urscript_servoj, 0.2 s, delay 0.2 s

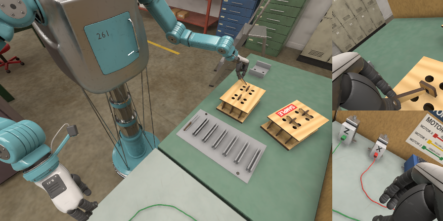R joints 15 68 -27 109 43 -55 53, 451 -396 1117, 3 14 -99, 97 -26 0, 23, tips 15 28 124, 21 65 126, 4 66 125. L joints 14 29 0 81 -2 -65 73, 498 498 1023, 28 -8 -96, -39 -92 -4, 0, tips 16 -38 125, 16 -54 126, 6 -45 64. Torso joints 552. Base. Camera 686 -339 1587, -45 49 -74, 75 66 -2
servoj([0.2652, 1.1820, -0.4773, 1.8937, 0.7491, -0.9665, 0.9245]) # right
rq_move(195) # right
set_thumb([0.015, 0.028, 0.124]) # right
set_index([0.021, 0.065, 0.126]) # right
set_middle([0.004, 0.066, 0.125]) # right
servoj([0.2421, 0.5026, 0.0069, 1.4073, -0.0340, -1.1298, 1.2811]) # left
rq_move(255) # left
set_thumb([0.016, -0.038, 0.125]) # left
set_index([0.016, -0.054, 0.126]) # left
set_middle([0.006, -0.045, 0.064]) # left
set_torso([0.552])
set_base([0.000, 0.000, 0.0000])

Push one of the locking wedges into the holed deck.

servoj([0.2536, 0.4657, -0.0085, 1.2792, -0.1024, -1.0160, 1.3256]) # left
rq_move(254) # left
set_thumb([0.017, -0.045, 0.123]) # left
set_index([0.018, -0.047, 0.123]) # left
set_base([0.000, 0.000, 0.0001])
